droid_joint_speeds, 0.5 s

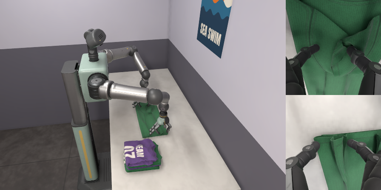R joints 91 27 -123 94 -60 -3 -22, 512 -175 830, 0 -5 -100, -100 1 0, 54, tips 0 -37 145, 23 103 129, 0 35 147, -23 96 135. L joints 87 39 -118 113 -63 -13 -19, 427 191 833, 0 0 -100, 100 -1 0, 54, tips 0 36 145, 23 -102 129, 0 -35 147, -23 -102 129. Torso joints 789. Base. Camera 184 -1334 1939, 13 83 -54, 99 -16 -1

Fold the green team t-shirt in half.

[0.01, 0.00, 0.01, -0.02, -0.03, 0.07, -0.02, 0.56, 0.000, 0.000, 0.000, 0.000, 0.000, 0.000, 0.000, 0.000, 0.000, 0.000, 0.000, 0.000, 0.01, 0.00, 0.01, -0.01, -0.02, 0.05, 0.00, 0.56, 0.000, 0.000, 0.000, 0.000, 0.000, 0.000, 0.000, 0.000, 0.000, 0.000, 0.000, 0.000, 0.000, 0.000, 0.000, 0.000]
